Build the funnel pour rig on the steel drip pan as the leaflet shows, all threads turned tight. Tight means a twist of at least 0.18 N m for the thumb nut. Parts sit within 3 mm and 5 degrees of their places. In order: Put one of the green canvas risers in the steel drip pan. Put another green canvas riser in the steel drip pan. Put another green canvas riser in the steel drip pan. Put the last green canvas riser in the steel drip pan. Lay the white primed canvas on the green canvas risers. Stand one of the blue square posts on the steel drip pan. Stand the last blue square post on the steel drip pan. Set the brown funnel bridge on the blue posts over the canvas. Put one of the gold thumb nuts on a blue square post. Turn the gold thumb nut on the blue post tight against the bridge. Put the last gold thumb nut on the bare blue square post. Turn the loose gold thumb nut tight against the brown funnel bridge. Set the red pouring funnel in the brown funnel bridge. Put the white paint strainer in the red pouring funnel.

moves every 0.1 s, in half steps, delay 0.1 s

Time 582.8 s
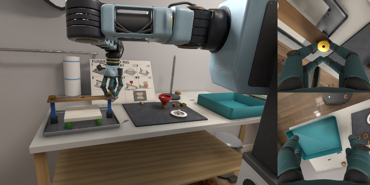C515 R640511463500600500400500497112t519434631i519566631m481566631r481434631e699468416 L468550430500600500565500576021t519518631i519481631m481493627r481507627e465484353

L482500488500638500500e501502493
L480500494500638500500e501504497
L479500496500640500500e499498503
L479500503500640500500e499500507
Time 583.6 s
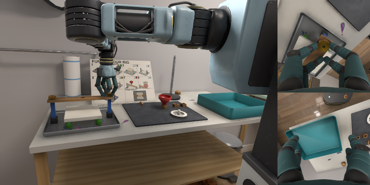C515 R640511463500600500400500497112t519434631i519566631m481566631r481434631e699468416 L461550430500600500567500426021t519518631i519481631m481493627r481507627e464485354

L494500511500594500500
L499500507500556500500
L499500503500526500500
hold
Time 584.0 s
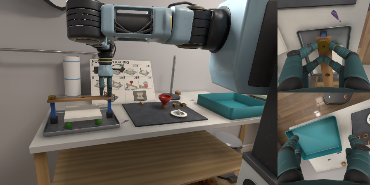C515 R640511463500600500400500497112t519434631i519566631m481566631r481434631e699468416 L460550432501600500521500402021t519518631i519481631m481493627r481507627e464484356

hold
hold
L501500497501494502500t500494499i500511497r500499500
L502500495501486502500t500498500i500504499m500501500
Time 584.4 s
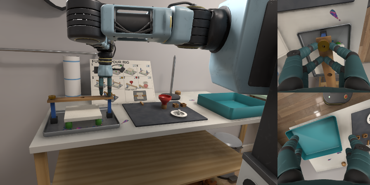C515 R640511463500600500400500497112t519434631i519566631m481566631r481434631e699468416 L460550432500600500520500402021t519518631i519481631m481493627r481507627e464484356

L503500492500466500500t500501500i500499500m500499500r500501500
L504500489500442500500t500503499i500497500m500497500r500503500
L507500486500412500500t500505499i500495500m500494500r500505500
L512500484500388500500t500506500i500494500m500488502r500512502
